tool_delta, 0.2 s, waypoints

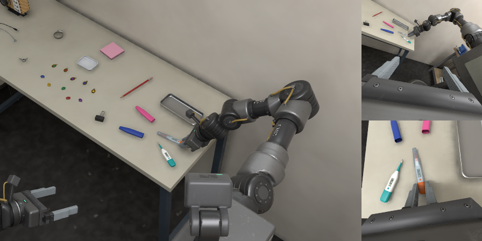R 85 1464 1079, -49 83 26, 46 0 89, 17. L -268 1187 666, 75 41 51, 65 -35 -68, 110. Camera 2280, 4 78 63, 100 -5 0

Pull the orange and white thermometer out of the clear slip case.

R505499494500500500483 L500500500
